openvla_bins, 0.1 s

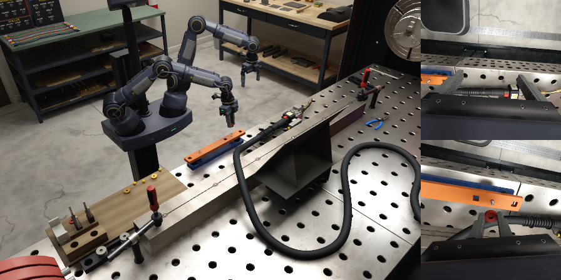R 110 -85 1794, 16 85 50, 57 -49 66, 24. L 232 -336 1959, 2 81 59, 77 -39 50, 110. Base. Camera 1988, -2 -81 -59

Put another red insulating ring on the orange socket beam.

128 131 130 128 128 128 0 128 128 128 128 128 128 255 128 128 128
